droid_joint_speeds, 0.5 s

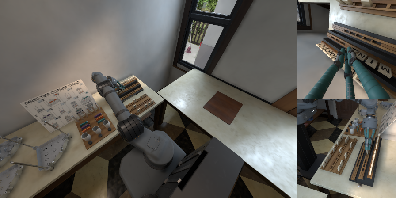R joints -18 23 75 38 -65 78 -65, 743 -175 122, 7 -63 -78, -82 40 -40, 10. Torso joints 774. Base. Camera -1 118 824, 49 -42 -76, -65 -76 0

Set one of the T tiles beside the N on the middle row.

[0.00, -0.02, 0.06, -0.02, -0.06, -0.01, 0.06, 0.94, 0.000, 0.000, 0.000, 0.000]
